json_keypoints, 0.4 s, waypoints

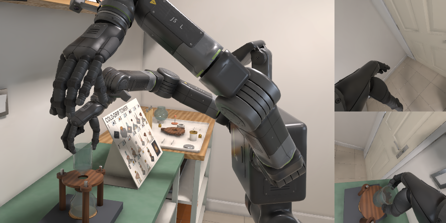R 598 85 242, 2 1 -100, 82 58 2, 49, tips 15 13 124, 24 77 125, 6 77 125, -10 42 56, -22 41 51. L 519 482 467, 0 0 -100, -47 -88 0, 96, tips 15 12 123, 21 -106 124, 4 -106 125, -13 -107 122, -28 -104 102. Base. Camera 400 1067 597, -5 -97 -23, -100 3 6
{"right": {"points": [596.1, 84.2, 361.6, 570.2, 65.2, 240.9, 626.7, 105.1, 242.4], "thumb": [14.9, 12.9, 124.4], "index": [23.5, 77.3, 125.5], "middle": [6.5, 76.9, 125.5], "ring": [-9.9, 42.1, 56.2], "little": [-21.9, 41.4, 51.4]}, "left": {"points": [519.0, 481.9, 586.7, 491.9, 431.0, 466.6, 546.7, 533.2, 466.8], "thumb": [15.1, 12.0, 123.1], "index": [21.1, -105.7, 124.2], "middle": [4.0, -106.2, 125.3], "ring": [-12.5, -106.9, 121.5], "little": [-28.1, -104.4, 102.2]}, "base": [0.0, 0.0, 0.000]}

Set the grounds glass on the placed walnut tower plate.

{"right": {"points": [595.9, 82.2, 361.6, 576.0, 67.4, 241.1, 620.7, 99.0, 242.2], "thumb": [15.9, 31.8, 121.6], "index": [22.5, 68.8, 124.4], "middle": [6.4, 67.2, 122.5], "ring": [-10.0, 42.2, 55.9], "little": [-21.5, 41.4, 51.5]}, "base": [0.0, -0.1, 0.000]}
